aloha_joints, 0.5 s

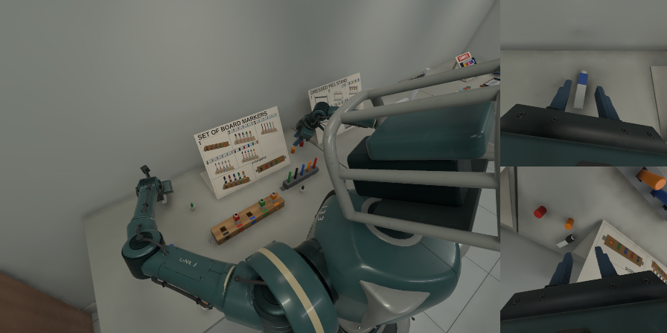R joints 88 58 -94 89 -99 61 -14, 582 -320 139, 40 10 -91, -70 68 -23, 42. L joints 78 39 -96 54 89 -39 2, 695 323 54, 55 -14 -82, -24 -97 0, 44. Torso joints 387. Base. Camera -17 331 811, 59 -38 -71, -54 -84 0
[1.364, 0.684, -1.677, 0.946, 1.557, -0.678, 0.043, 0.40, 1.540, 1.004, -1.636, 1.551, -1.727, 1.072, -0.251, 0.39, 0.387, 0.000, 0.000, 0.000]

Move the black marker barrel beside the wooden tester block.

[1.364, 0.686, -1.677, 0.949, 1.555, -0.678, 0.044, 0.40, 1.328, 0.762, -1.521, 1.012, -1.711, 0.677, 0.167, 0.39, 0.387, 0.000, 0.000, 0.000]
